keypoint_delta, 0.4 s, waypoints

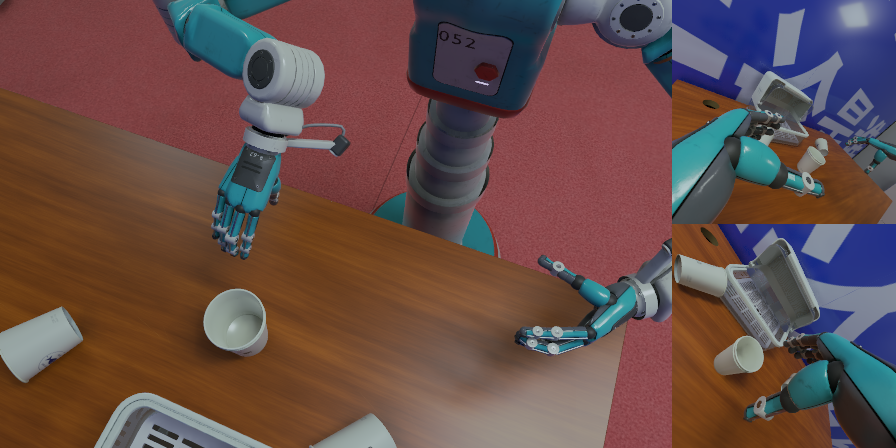R -111 523 257, -15 97 -17, -36 -21 -91, 63, tips 10 -8 81, 14 69 82, 2 70 82, -8 70 80, -18 68 67. L 167 506 165, -93 0 38, 38 0 93, 63, tips 10 8 81, 14 -69 82, 3 -70 83, -9 -70 80, -19 -69 68. Camera 1459, -4 90 44, 100 5 0

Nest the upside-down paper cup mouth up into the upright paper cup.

done
